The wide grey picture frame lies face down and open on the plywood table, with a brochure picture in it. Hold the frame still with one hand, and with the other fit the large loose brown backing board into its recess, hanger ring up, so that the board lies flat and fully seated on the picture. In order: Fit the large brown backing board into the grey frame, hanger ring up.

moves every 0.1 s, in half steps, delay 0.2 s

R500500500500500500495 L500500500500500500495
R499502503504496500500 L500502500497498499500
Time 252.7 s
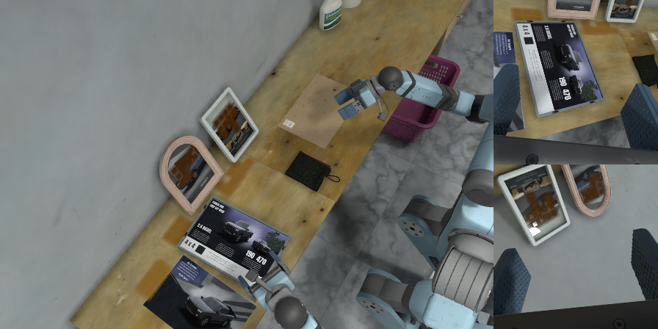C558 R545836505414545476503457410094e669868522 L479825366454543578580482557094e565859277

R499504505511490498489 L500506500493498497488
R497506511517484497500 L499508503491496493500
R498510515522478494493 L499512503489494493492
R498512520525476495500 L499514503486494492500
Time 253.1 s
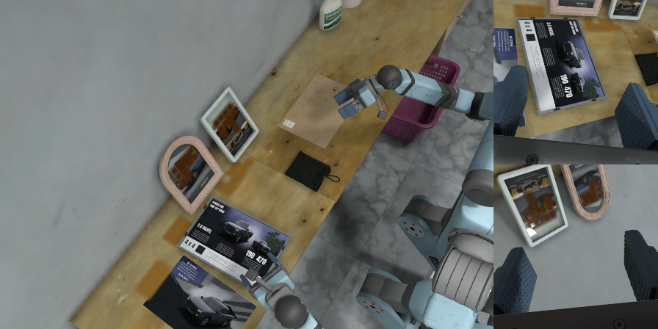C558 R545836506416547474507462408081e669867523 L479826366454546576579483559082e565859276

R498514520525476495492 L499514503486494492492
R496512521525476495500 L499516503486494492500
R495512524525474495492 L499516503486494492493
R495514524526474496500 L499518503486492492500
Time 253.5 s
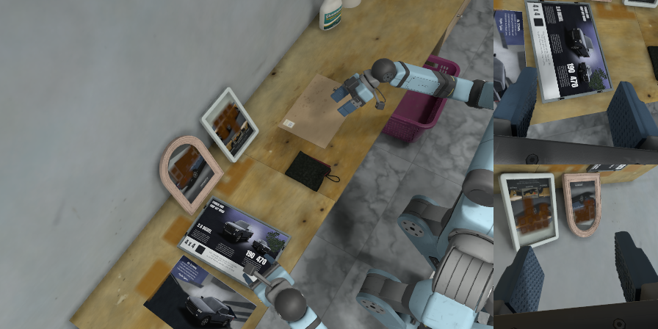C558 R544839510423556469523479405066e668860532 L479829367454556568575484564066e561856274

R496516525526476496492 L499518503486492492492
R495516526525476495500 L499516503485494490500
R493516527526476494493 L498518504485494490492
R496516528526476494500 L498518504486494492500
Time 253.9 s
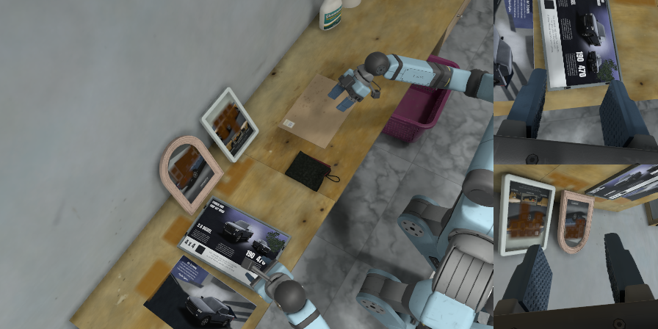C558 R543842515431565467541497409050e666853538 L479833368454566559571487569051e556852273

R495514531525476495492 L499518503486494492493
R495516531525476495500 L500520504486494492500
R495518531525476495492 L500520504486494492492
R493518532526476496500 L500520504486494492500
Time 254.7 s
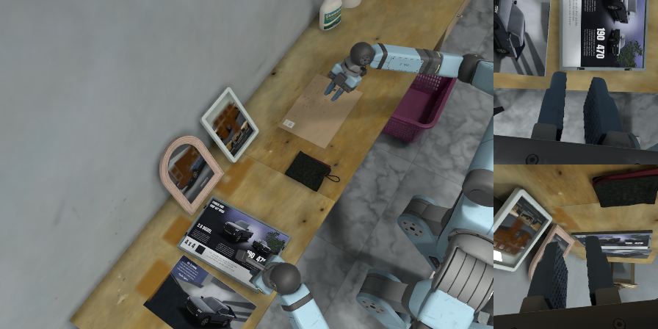C558 R540850529448581473572524435020e660842546 L478842370458582538562495578020e546846274

R493518535525476495496 L500520504486494492496
R492518537525476495500 L500522504485494490500
R492516537526476496500 L500522504485494490500
R493518539525476495500 L499522505486494492500
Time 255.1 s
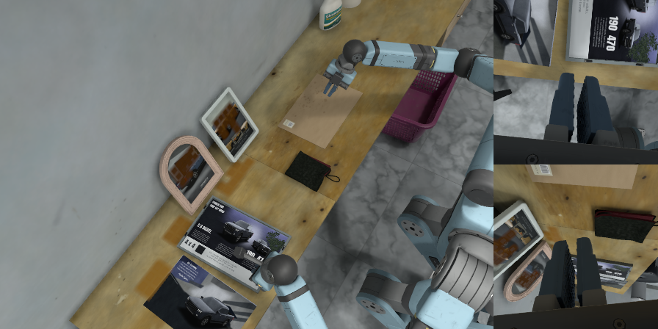C558 R539854537456588481584532455007e656838548 L478846371462588527558500582008e541845277

R491520543525476495493 L499524505486494492492
R489522544526476496500 L500526507486494492500
R489522544526476496500 L500526507486492492500
R491518540523478496500 L501522506489494493500
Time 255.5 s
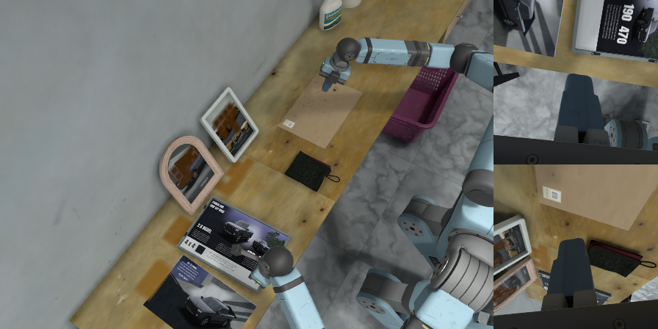C558 R537858546462592491591535478000e653834550 L478851372467593515554505584000e536845281

R493512532519484496500 L500516504491496493500e485492506
R497508518511492498500 L499508503e486486499
L500504500497500499500
R501500502
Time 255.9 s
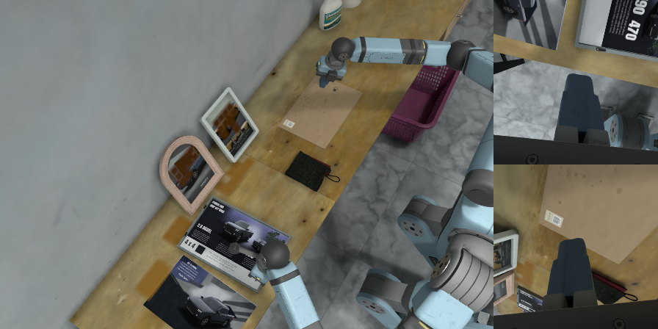C558 R535862554466594500594534497000e650831551 L478856373471596506551510586000e533845285

R501500502500500500500
hold
hold
R500504500e498508497 L500502500
R500512500e498518497 L500512500e501514502
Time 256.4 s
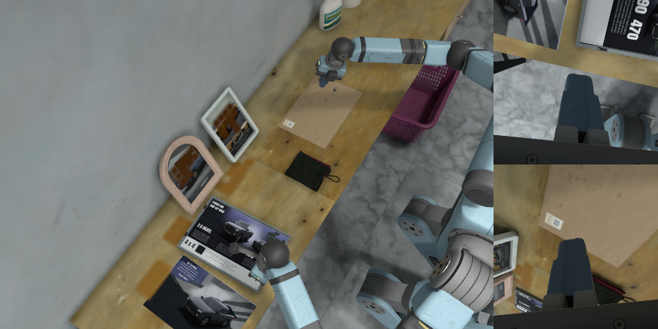C558 R535862554466594501594534498000e650831551 L478856373471596506551510585000e532844284

R499526498e497528499 L500526500e501528502
R500540500e497538499 L500540500e500538500
R500548500e499544498 L500548500e502542499
R500550500e499544498 L500550500e502542499
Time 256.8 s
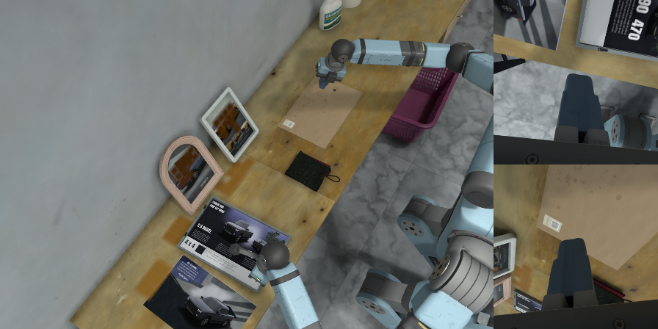C558 R535865554466594501594534498000e650834550 L478859373471596506551510585000e532847285

R500546500e499542498 L500546500e502542499
R500542500e500540500 L500542500e500542500
R500540500e498540501 L500540500e500542500
R500540500e498540501 L500540500e500542500
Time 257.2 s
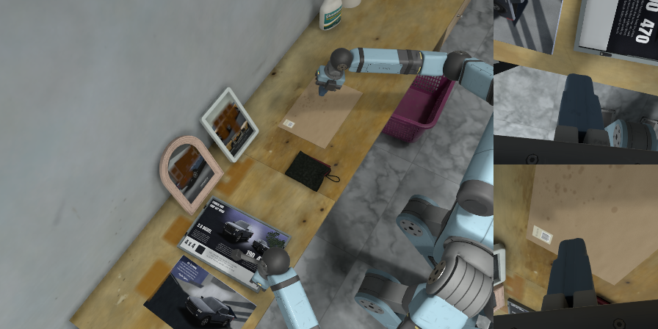C558 R535876554466594501594534498000e650844550 L478870373471596506551510585000e533856284

R500540500e500540500 L500540500e500540500
R500538500e500540500 L500538500e500540500
R500540500e499540498 L500540500e500540500
R500538500e498538501 L500538500e500538500
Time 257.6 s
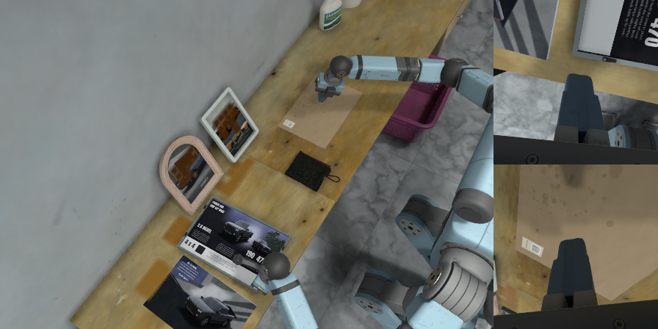C558 R535885554466594501594534498000e650853550 L478879373471596506551510585000e533866284

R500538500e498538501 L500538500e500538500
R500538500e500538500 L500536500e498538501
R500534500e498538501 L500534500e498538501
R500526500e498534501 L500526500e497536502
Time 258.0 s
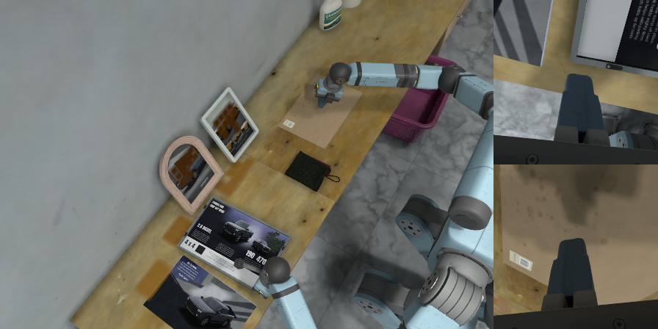C558 R535893554466594501594534498000e650862550 L478888373471596506551510585000e533874284

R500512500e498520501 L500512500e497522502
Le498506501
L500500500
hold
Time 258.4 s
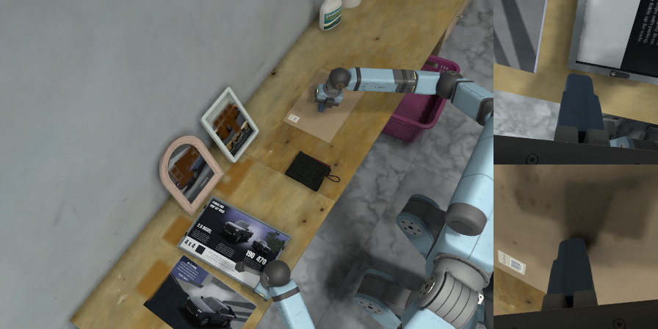C558 R535899554466594501594534498000e650868550 L478893373471596506551510585000e532881285

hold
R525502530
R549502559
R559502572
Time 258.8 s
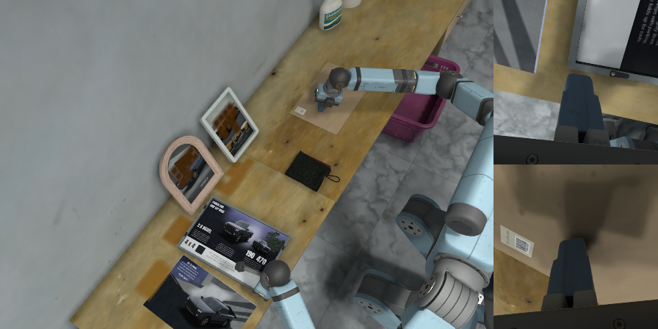C558 R535899554466594501594534498000e650868550 L478893373471596506551510585000e532881285

R552506564 L500500500
R532512539
R513516511
R509512488
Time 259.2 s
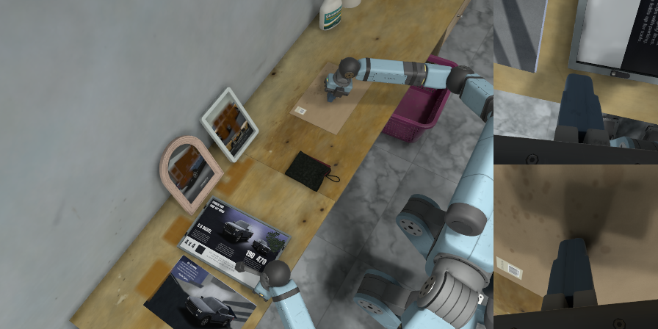C558 R546899568466594501594534498000e660866554 L478893373471596506551510585000e532881285

R518506471
R534506447
R546506428
R552506420
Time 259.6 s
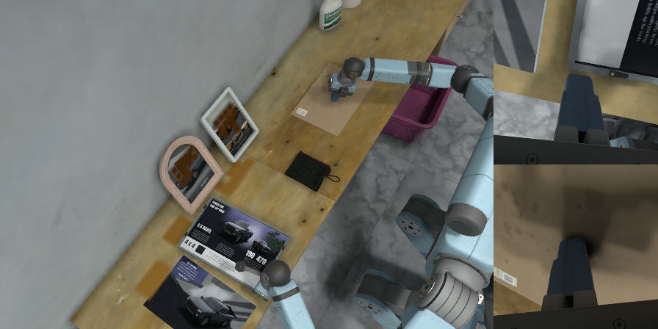C558 R549901567465594501594535498000e664866554 L478893373471596506551510585000e532881285

R551506418e549508496
R551506418
R553506417
R553506417
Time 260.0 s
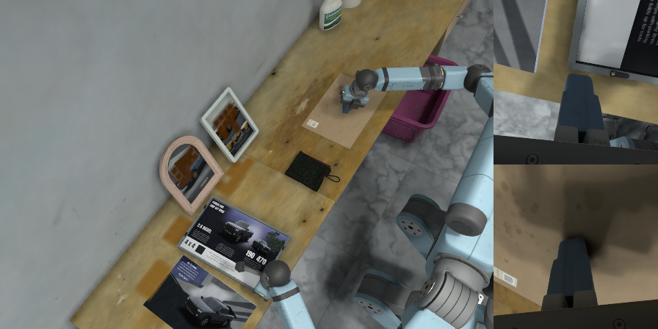C558 R560901551465594501594535498000e676867554 L478893373471596506551510585000e532881285

R550506424
R538506443
R522504463
R513492478
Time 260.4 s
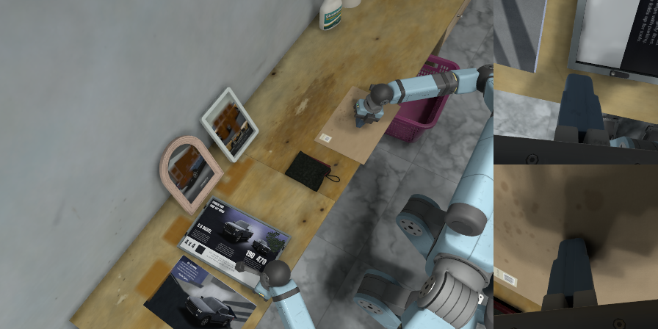C558 R571901534465594501594535498000e685867554 L478893373471596506551510585000e532881285

R506480487
R501482495 L500500500
hold
hold
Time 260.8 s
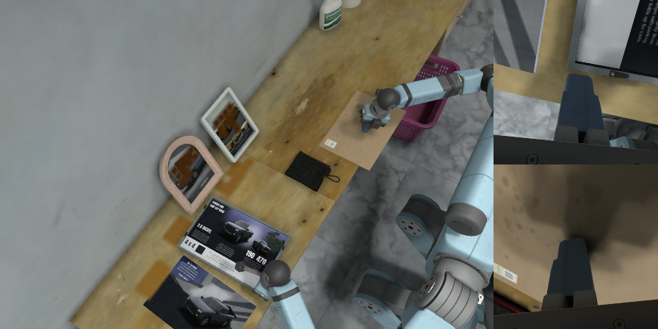C558 R574899528466594501594534498000e686866554 L478893373471596506551510585000e532881285

R509492483501498509510 L500510500
R517484466500498519513 L501518502
R525482452500498528500 L503520501
R528484441500498535508 L503520501500498500500
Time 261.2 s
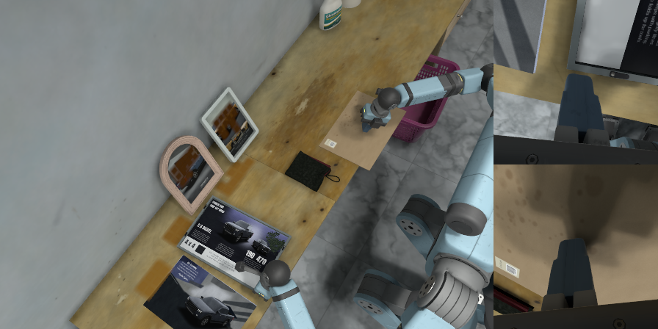C558 R575898527463593501593537498004e688865554 L478894373471596506551510585000e533881285

R528486434500498539500 L500518500
R528490434500498539507 L500516500
R527494435499498538500 L500512500
R524494439500498535504 L500508500
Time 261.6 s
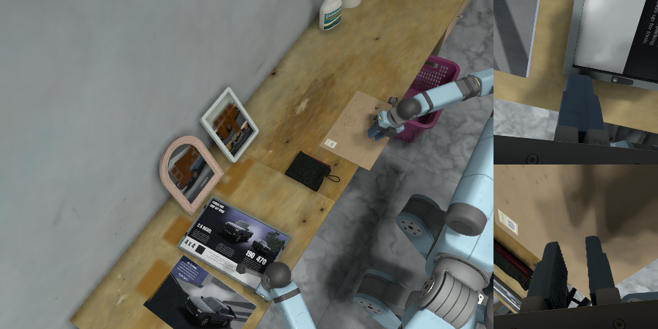C558 R581894514441581500581559500021e701864552 L479898373471596506550510586000e534883284

R517498455500498528500
R510502473500500519500 L500506500
R508504482499500514500
R506502478499498514500e524534470
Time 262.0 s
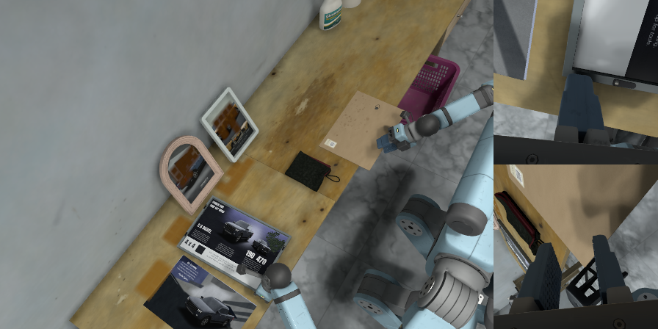C558 R586893502422563499563578501032e711865548 L479899373471596506550510586000e534883284

R506502478499498514503e537574434
R507506480499500514500e554606391
R511510479500502519500e560610362
R513512478501502521500e558592356
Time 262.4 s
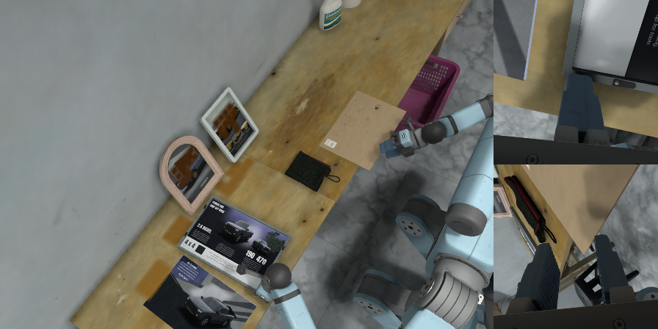C558 R588893497416554498554584501035e717874539 L479899373471595506550510586000e534883284

R511514479500500523500e551570363
R507518480500500531500e546548375
R501522486501502537500e537534390
R492522498499502538500e518528413
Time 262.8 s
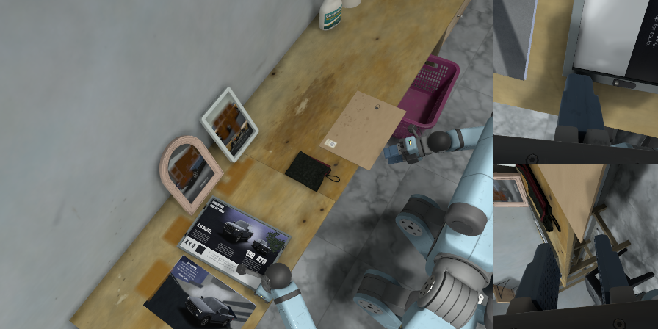C558 R590895493408540498540592500035e730894510 L479899373471595506550510586000e535883284

R476520507498502536496e495530440
R453516512501504532500e464540463
R439512511501504525495e443546475
R440506505499504514500
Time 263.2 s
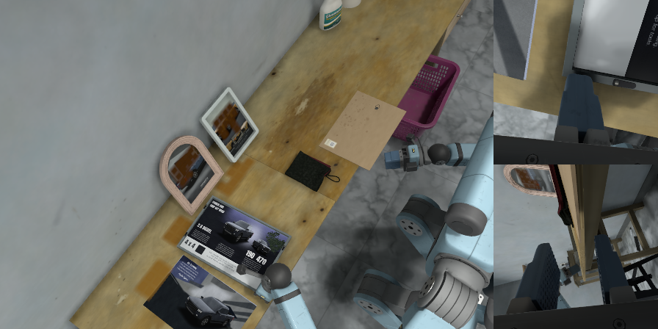C558 R588900492401513499513599500033e734901491 L479899373471595506550510586000e534883284

R452502501500502507500
R474500499
hold
R500500500
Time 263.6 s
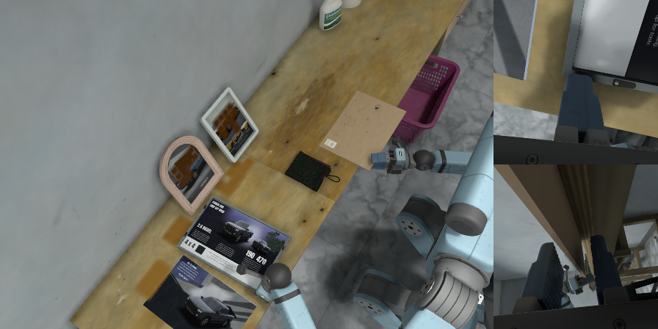C558 R576901493400500502500600500028e722910486 L479899373471595506550510586000e534883284

hold
R500500500500500500471
hold
hold
hold
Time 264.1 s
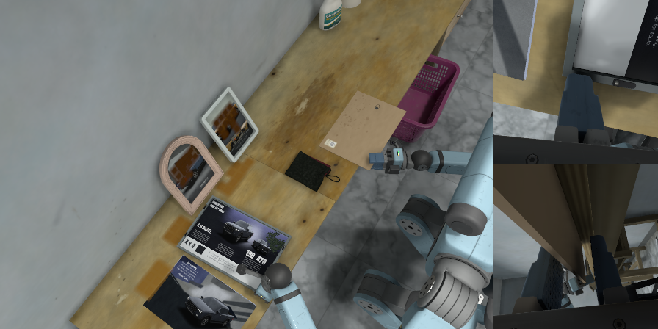C558 R575901493400500502500600500018e721910486 L479899373471595506550510586000e534883284

R498494501
R498476501e495508484
R497452495502496499500e488512479
R486428476502486496500e470514501
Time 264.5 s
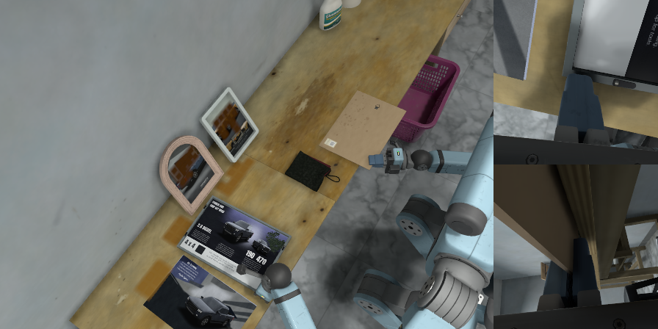C558 R575901493400500502500600500002e721910486 L479899373471595506550510586000e534883284

R474416460504478495500
R462422441503474493500
R456434433501472495500
R451452434503468493500
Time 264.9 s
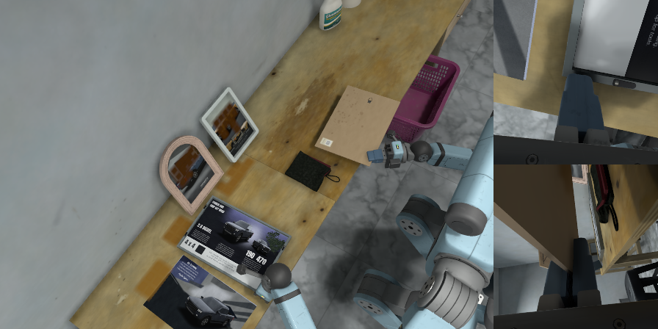C558 R571885487401503490503600501002e714913487 L479899373471595506550510586000e534883284

R450468436505466492500
R446476441504464491500
R444480445502464492500
R439484448503464493500
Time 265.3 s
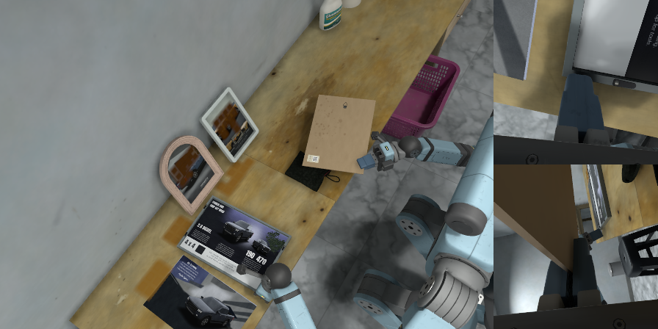C558 R560875472406509466508600504002e695915499 L479899373471595506550510586000e534883284

R436486447505464492500
R434490448504464491500e388464555
R433496449502464492500
R431500450502464492500
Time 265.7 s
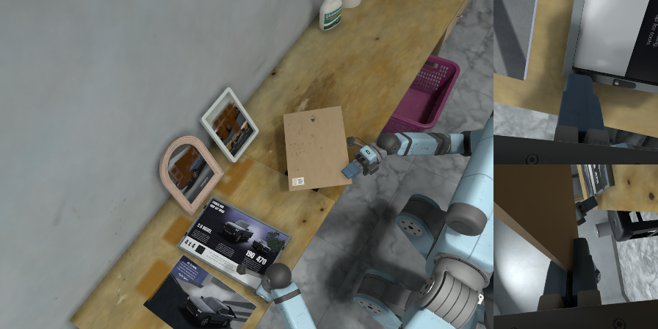C558 R549871461418515445513599508002e671910514 L479899373471595506550510586000e534883284

R428500450503466493500
R424502447503466493500
R421504449502464492500e387472470
R419504450502464492500e386470461
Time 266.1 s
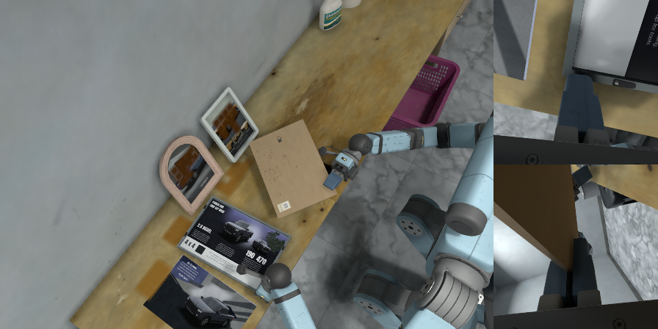C558 R532871448441521422516598514002e647903519 L479899373471595506550510586000e534883284

R416504450503466493500e387462455
R415504448505466492500e388454448
R414504446503468493500
R413504444503470493500
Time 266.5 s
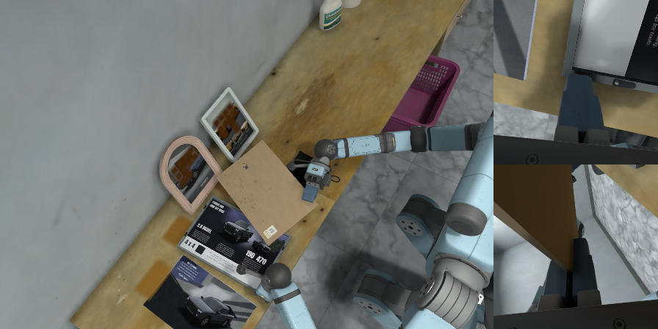C558 R514871437467526409518596521002e621895511 L479899373471596506550510586000e534883284

R414508446503472493500
R420516448503470493500
R435526453503472493500
R460536468502482496500
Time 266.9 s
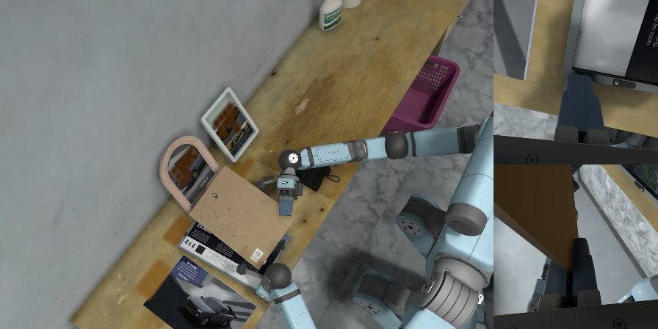C558 R496872425492528404518595527002e597882496 L479899373471595506550510586000e534883284

R480540486502492499500
R492526498
R497508499500500500500
hold
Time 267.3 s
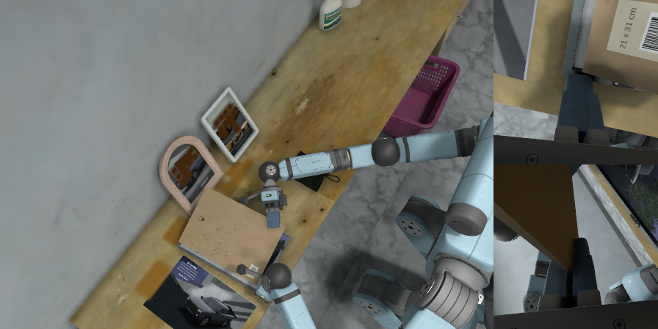C558 R489879419506530405517594530002e584870482 L479899373471595506550510586000e534883284

hold
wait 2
R498502501
R498502501499500503500
hold
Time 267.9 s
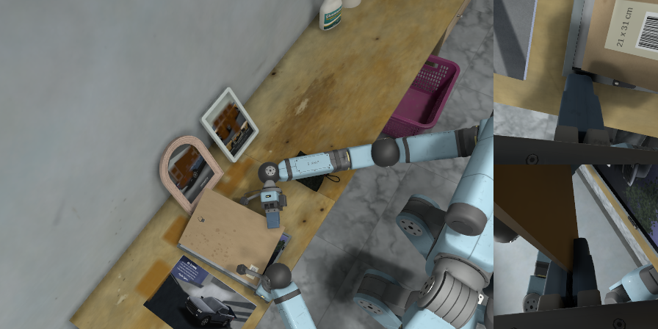C558 R489880419506530405517594530002e584870482 L479899373471595506550510586000e534883284

hold
R500508496
R500514493
R500514493
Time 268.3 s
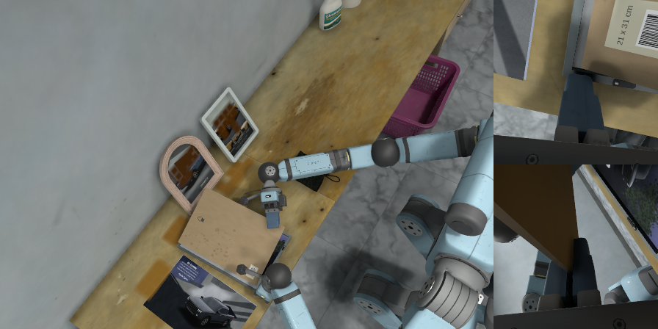C558 R488880419506529405517594530002e584870482 L479899373471595506550510586000e534883284

R501512495
R501508495
R502504496498502501500
R501504497499502498500
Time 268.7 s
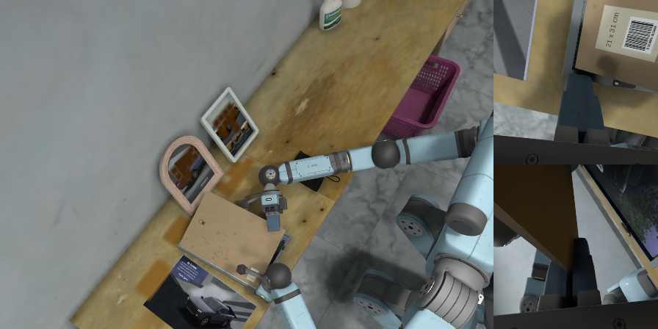C558 R489883418505529405517594530002e584871481 L479899373471595506550510586000e534883284

R498504501
R498502501499500498500
hold
hold
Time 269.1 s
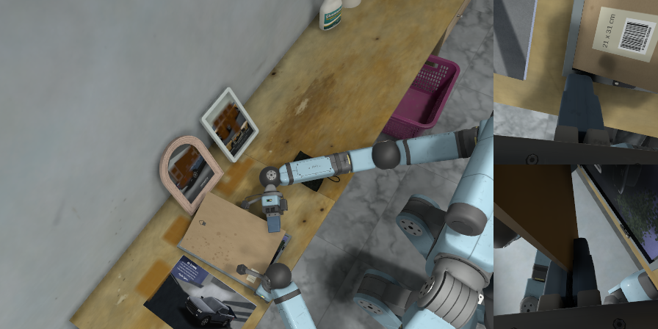C558 R489883417505529404517594529002e585872481 L479899373471595506550510586000e534883284

R500502500501500497532
hold
hold
hold
R497500499500500500500
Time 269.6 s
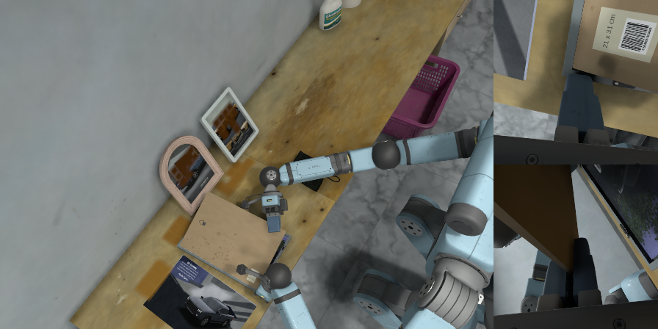C558 R489883417505528404518594529003e585872481 L479899373471595506550510586000e534883284

hold
R500504500505500497500
R500512500517500490500
R500516500524500486500
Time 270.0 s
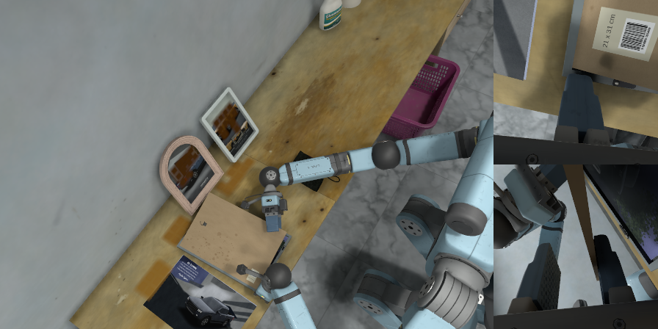C558 R489884417505529404518594529034e585871480 L479899373471595506550510586000e534883284

R499518498526500485500
R500520500527500484500
R500520500527500484500
R500518500526500485500
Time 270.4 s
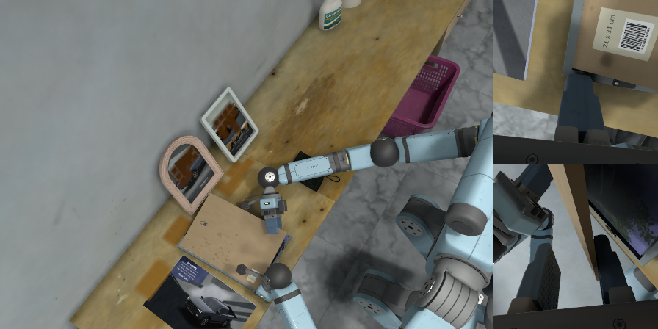C558 R489887417508543410526586543034e583867481 L479899373471595506550510586000e534883284

R501518502526500485500
R502516508526500485500
R506510515522500487500
R510504517519500489500
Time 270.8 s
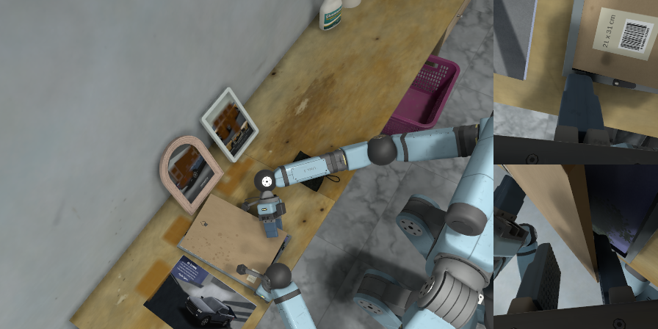C558 R489890417514557419535574557034e579861479 L479899373471595506550510586000e534883284

R511502519514500492500
R511502519510500494500
R510502520507500496500
R508500514503500498500
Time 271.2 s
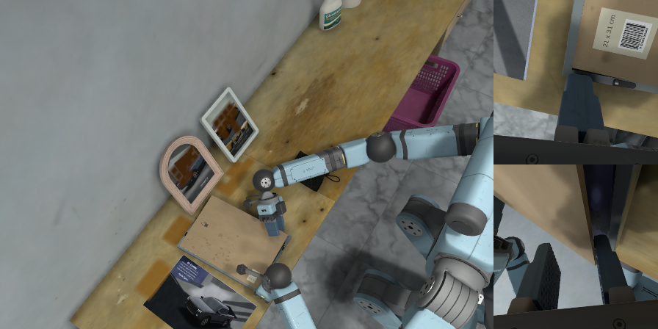C558 R491892421520568429542559569034e578858480 L479899373471595506550510586000e534883284

hold
hold
hold
R488490496506498510486
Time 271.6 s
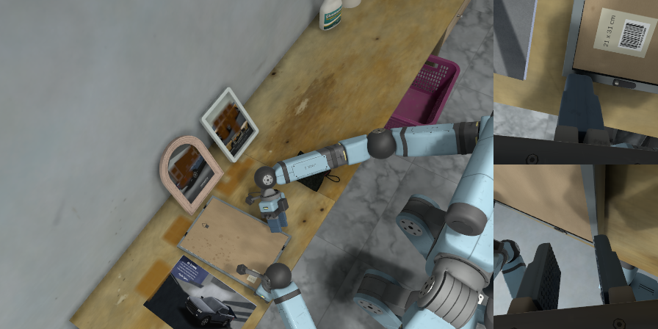C558 R493892424521570432543556571034e579859484 L479899373471595506550510586000e534883284

R475480489511498522475
R466484483512498528500
R461498481514498531474
R454510478517498532500
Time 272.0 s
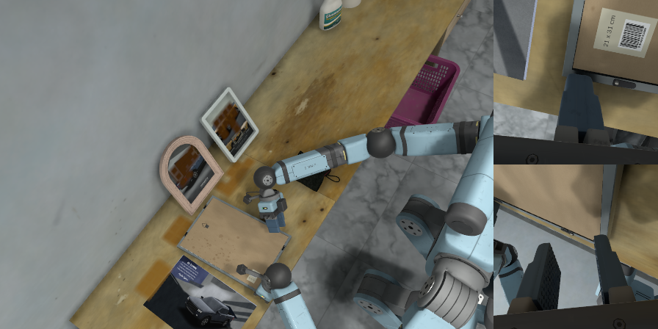C558 R490890423516574435538556573033e578856483 L479899373471595506550510586000e534883284

R451522476516500530495
R452532478514500527500
R458536481512498523500
R476530487506498515500
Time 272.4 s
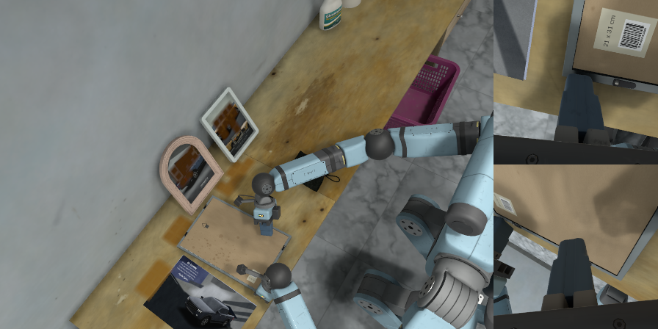C558 R481891418498583444524555580000e576853478 L479899373471595506550510586000e534883284

R492522495
R500514500
R501506497
R501504497
